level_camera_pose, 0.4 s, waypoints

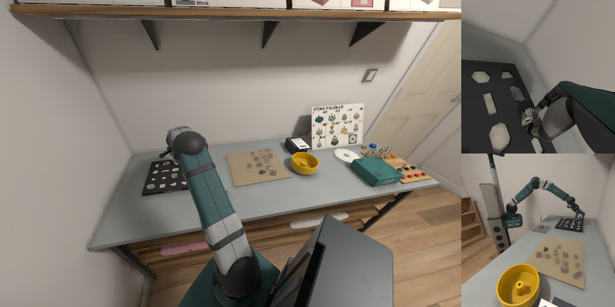R -342 633 722, 7 100 4, -59 0 81, 13, tips 15 26 124, 16 66 125, 6 44 65. Base. Head -51 39. Camera 1443, 0 63 78, 100 0 0
R415658431507600504441500581013t500500500i500500500m500500500 B500500500 E500500

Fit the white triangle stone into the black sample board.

R414659431507600505442500581000t500506499i501494499m500500501 E501500
